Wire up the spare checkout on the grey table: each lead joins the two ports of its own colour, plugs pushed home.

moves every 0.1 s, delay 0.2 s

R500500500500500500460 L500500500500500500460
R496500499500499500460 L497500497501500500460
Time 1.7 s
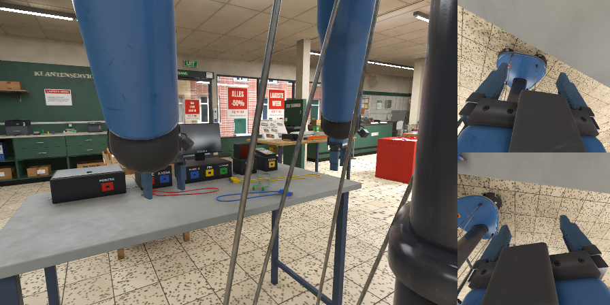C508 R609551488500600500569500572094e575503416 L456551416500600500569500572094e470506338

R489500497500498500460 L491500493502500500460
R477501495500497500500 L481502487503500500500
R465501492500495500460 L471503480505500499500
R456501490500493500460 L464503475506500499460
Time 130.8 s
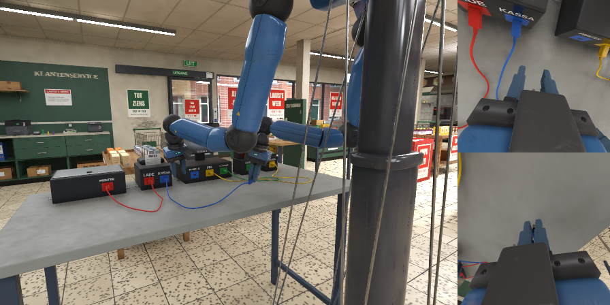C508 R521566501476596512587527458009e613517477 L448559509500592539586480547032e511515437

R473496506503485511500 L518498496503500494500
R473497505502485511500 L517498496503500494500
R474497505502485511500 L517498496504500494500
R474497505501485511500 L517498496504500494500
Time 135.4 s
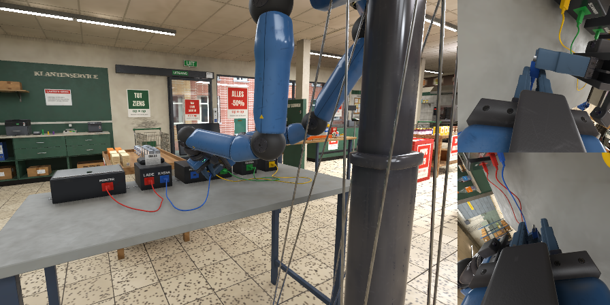C508 R476560510428558460550582528028e585507496 L481561504530577556571443541016e528518424

R514489508
R522482513 L500500500
R528477517 L498501503498500502500
R530476518 L495502508496500506500
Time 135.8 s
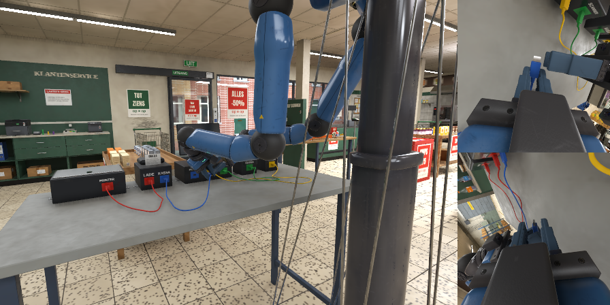C508 R482555513428558461550582528028e591509495 L481561504530577556571443541016e528518424

R530477517 L492504514495500509500
R528478517 L488506518493500511500
R521482513 L486507520492500513500
R512489508 L486507520492501514500
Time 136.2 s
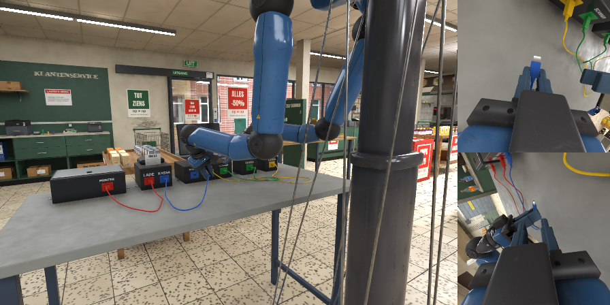C508 R495544521428558461550582528028e600512494 L478563510520584550578456544016e525517427

R506495504 L486507520492501514500
R502498501 L486507520492500513500
L486506520492500513500
L486505520492500513500
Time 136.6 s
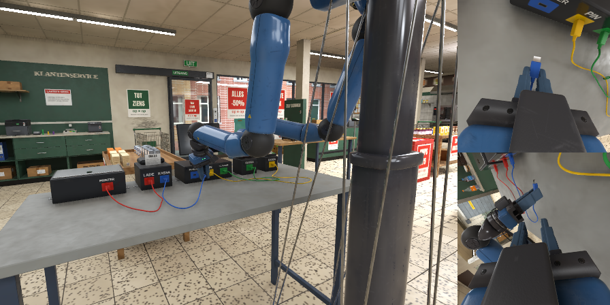C508 R499541523428557460550582528028e601513494 L472567520501592539585479548016e520517434

L488505519493500511500
L490504517495501508500
L491503514498501505500
L493502511
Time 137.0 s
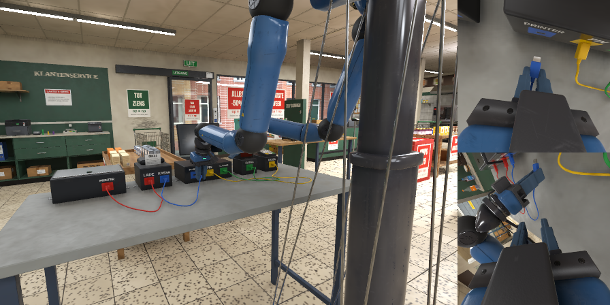C508 R499541523428557460550582528028e601513494 L466569528485594530588498548016e517515442

L495502507
L496501505
L498500503
hold
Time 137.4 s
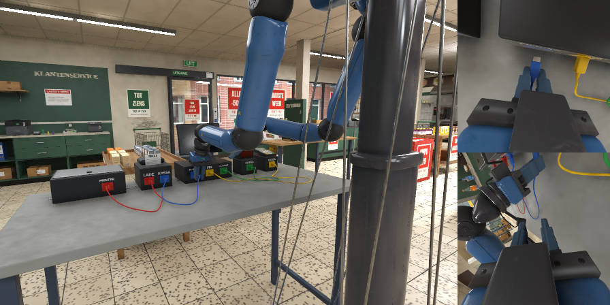C508 R499541523428557460550582528028e601513494 L464570532484594530588500548016e515513446

hold
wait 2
L499500502499499501500
L498500504
L497499505500500500500
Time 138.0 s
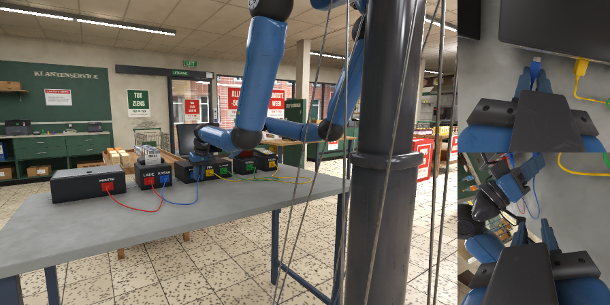C508 R499541523428557460550582528028e601513494 L464570533484594530588500548016e514513447

L497499505
L497500505
L497500504
L498500504
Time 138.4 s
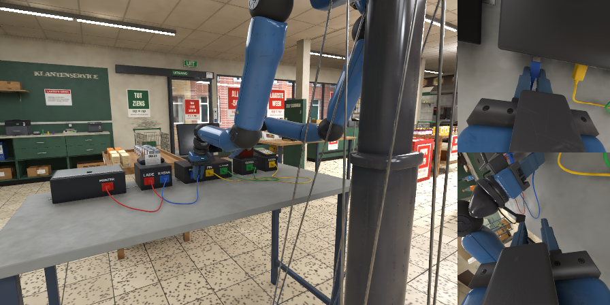C508 R499541523428557460550582528028e601513494 L463570535483594529587501548016e513512449

hold
hold
L497500505
L495500508
